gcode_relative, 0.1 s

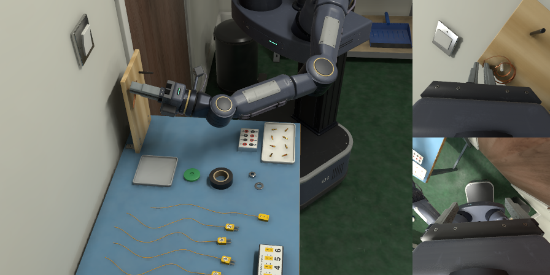R 374 -49 1225, 0 0 -100, 0 -100 0, 110. L 789 209 1030, 70 -64 31, -15 -55 -82, 12. Camera 1201 1126 1759, -41 -61 -68, -80 60 -5

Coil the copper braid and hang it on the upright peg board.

T2 G91 G1 X-3.1 Y7.7 Z1.4
